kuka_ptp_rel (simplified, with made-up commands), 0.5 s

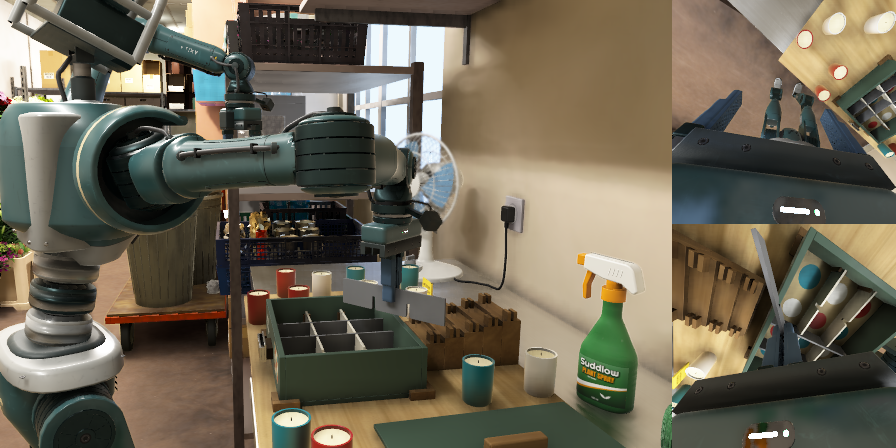R joints 111 74 -115 113 -87 84 -65, 399 -355 140, 0 0 -100, -97 -23 0, 3. L joints 159 20 -144 105 -29 71 -139, 395 138 331, 0 0 -100, 0 -100 0, 110. Torso joints 473. Base. Camera -236 -1016 407, 61 78 -16, 79 -62 1

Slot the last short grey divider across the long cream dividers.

R: PTP_REL {A1 0.32, A2 6.19, A3 1.63, A4 8.11, A5 -1.50, A6 2.77, A7 -17.18}
R: GRIP(0.1)
L: PTP_REL {A1 -0.01, A2 0.00, A3 -0.02, A4 0.17, A5 -0.05, A6 -0.17, A7 0.07}
SET_torso({t1 1.0})
